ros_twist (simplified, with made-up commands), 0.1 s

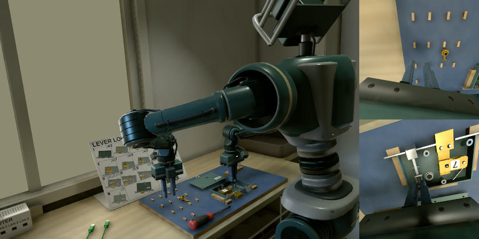R 366 -57 56, 0 0 -100, 0 100 0, 9. L 416 260 85, 0 -1 -100, -25 -97 1, 22. Base. Camera -350 806 550, 76 -62 -19, -64 -77 -7

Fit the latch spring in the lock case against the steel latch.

right_twist: {linear: {x: -0.004, y: 0.006, z: -0.017}, angular: {x: 0.00, y: 0.00, z: 0.00}}
right_gripper: {position: 0.000}
left_twist: {linear: {x: 0.000, y: 0.000, z: 0.000}, angular: {x: 0.00, y: 0.00, z: 0.00}}
left_gripper: {position: 0.022}
cmd_vel: {linear: {x: 0.000, y: 0.000}, angular: {z: 0.00}}
